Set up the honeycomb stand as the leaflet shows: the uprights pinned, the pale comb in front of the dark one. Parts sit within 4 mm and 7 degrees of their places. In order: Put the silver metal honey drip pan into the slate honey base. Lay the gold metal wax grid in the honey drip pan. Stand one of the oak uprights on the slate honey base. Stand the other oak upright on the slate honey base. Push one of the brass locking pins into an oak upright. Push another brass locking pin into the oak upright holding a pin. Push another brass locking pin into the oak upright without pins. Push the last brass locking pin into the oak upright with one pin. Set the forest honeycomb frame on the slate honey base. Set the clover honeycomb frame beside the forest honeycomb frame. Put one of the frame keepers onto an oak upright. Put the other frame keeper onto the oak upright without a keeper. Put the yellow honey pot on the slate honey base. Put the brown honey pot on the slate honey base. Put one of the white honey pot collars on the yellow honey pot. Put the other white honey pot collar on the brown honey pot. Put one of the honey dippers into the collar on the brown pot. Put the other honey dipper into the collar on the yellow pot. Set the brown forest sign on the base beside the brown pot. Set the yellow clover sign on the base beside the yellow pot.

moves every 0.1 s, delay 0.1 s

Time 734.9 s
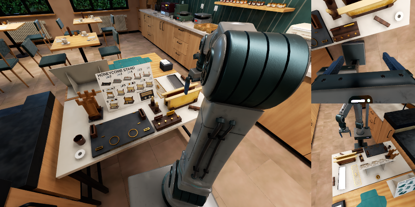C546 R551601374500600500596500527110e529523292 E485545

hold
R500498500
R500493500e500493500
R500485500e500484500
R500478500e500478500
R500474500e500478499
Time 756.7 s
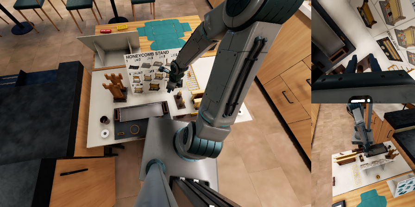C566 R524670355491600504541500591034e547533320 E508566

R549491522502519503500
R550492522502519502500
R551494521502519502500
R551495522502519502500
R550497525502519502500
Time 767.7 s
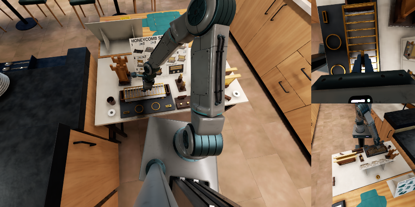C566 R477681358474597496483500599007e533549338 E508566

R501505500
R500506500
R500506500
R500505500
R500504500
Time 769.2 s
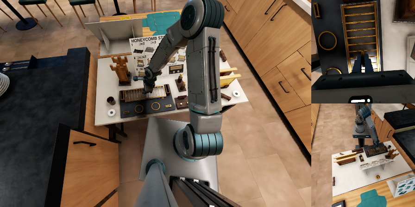C566 R478690358474597496483500599007e530555343 E508566

R500504500
R500505500
R500505500
R500503500
hold
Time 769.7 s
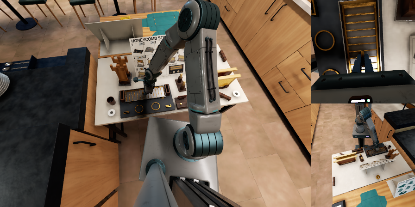C566 R478693358474597496483500599007e528557344 E508566

hold
hold
R500499500
hold
hold
R500500500500500500518
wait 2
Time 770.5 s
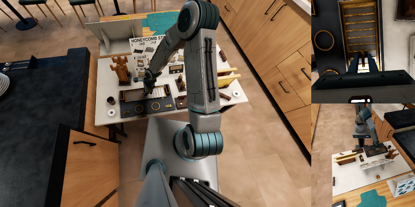C566 R478693358474597496483500599025e528557344 E508566

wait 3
R500491500
R500480500
R496467500
R491459501
R484453506500502499500
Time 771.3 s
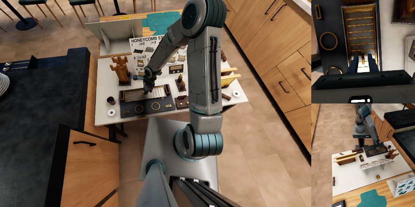C566 R477685358474597496483500599025e531552341 E508566

R477451509500503498510
R472452512500504497500
R470454514500504496500
R469456516500503496500
R468457517500503497500
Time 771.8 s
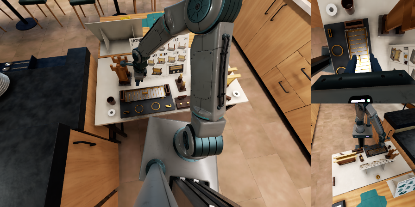C566 R466660363478598498489500599035e528540329 E508566

R466461521500504497500
R465466526500504497500
R463476531500504497500
R464485535501503497500
R468495533
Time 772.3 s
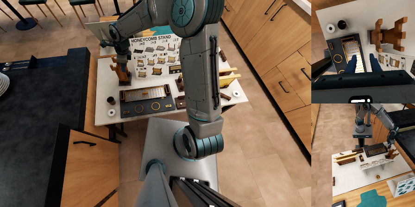C566 R450642374483599499495500600035e518542328 E508566

R475501527
R485506517500501500500
R492508509
R497506503
hold
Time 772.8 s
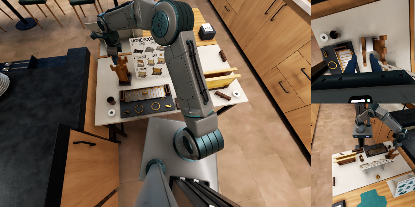C566 R436642387486599499497500600035e508553335 E508566

hold
hold
R499507500
R498515500500499500500
R499520500
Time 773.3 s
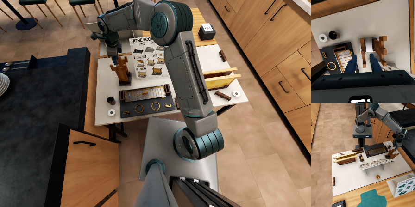C566 R436643387486599500497500600035e508554336 E508566

R500519501
R500518500
R500518500
R500518500
R501517500
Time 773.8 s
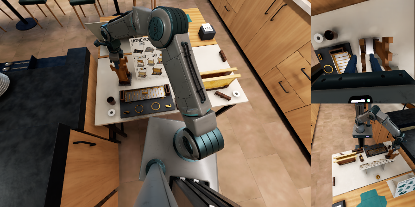C566 R435652387486599499496500600035e506558338 E508566

R501513500
R500509500
hold
R500501499
hold
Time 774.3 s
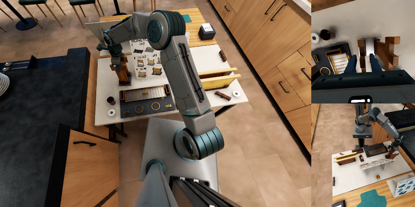C566 R435660388486599499496500600035e505561340 E508566

R500500500500500500471
hold
hold
hold
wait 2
R500493500
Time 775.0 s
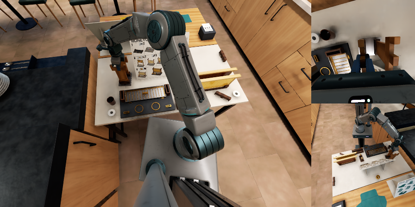C566 R435660388486599500496500600011e505561340 E508566

R500486500
R500481500
R501480499
R501479500
R501478500500501500500
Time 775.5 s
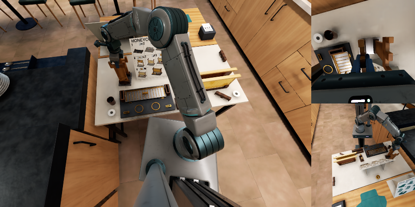C566 R435652387486599500496500600012e506558338 E508566

R501475497500508500500
R502472493500515500500
R502473488500522500500
R502478484500527500500
R502484480500529500500
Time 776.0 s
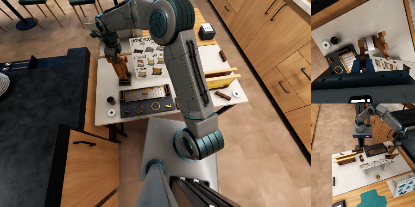C566 R436639384486599503521500598012e507550331 E508566

R502489478500529500500
R502493476500529500500
R501496475500530500500
R501499474500530500500
R501500474500529500500
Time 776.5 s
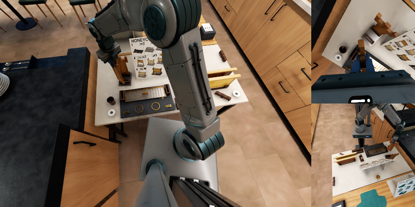C566 R437635372489599510569500573012e505539318 E508566

R502502474500529500500
R502503474499529500500
R502505473499528500500
R502507474500525500500
R502511476500518499500
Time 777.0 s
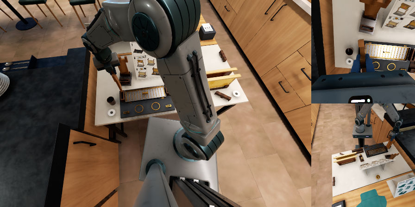C566 R438637358495599514596500529012e501534306 E508566

R501514481500509500500
R500514490500503500500
R501512496
hold
R500502500
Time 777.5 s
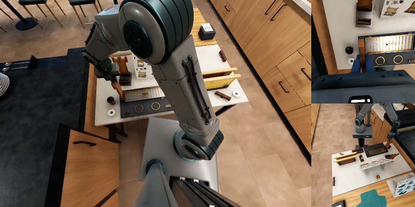C566 R438643352498599514599500517012e498534302 E508566

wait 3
R501500500
R501502499
R500504499
R500505500
R500505501
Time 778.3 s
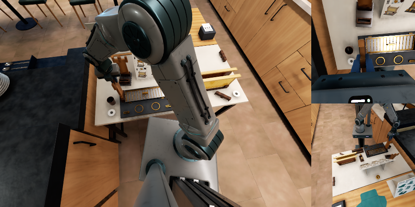C566 R438644352498599514599500517012e497534302 E508566

R501505501
R500505500
R500505500
R500505500
R501506500
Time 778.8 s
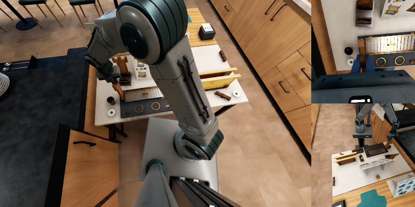C566 R438647352498599514599500517012e496535303 E508566

R501506500
R500506500
R500505500
R500505500
R500505500
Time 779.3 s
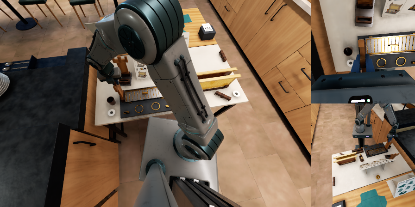C566 R438651352498599514599500517012e495537304 E508566

R500505500
R500505500
R500505500
R500506500
R501506500
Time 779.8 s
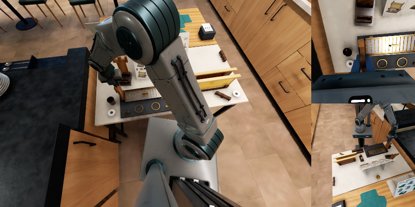C566 R438654352498599514599500517012e494538305 E508566

R501505500
R500505500
R500505499
hold
R500500500
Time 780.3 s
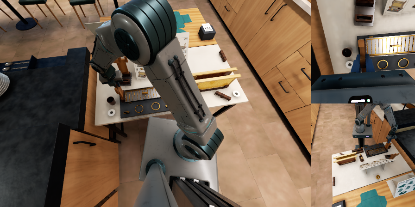C566 R438656352498599514599500517012e492539306 E508566

hold
hold
hold
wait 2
R500500500500500500518
hold
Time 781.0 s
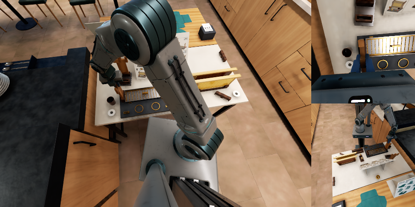C566 R438656352498599514599500517012e492539306 E508566

hold
hold
hold
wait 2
R501491500
R501481500
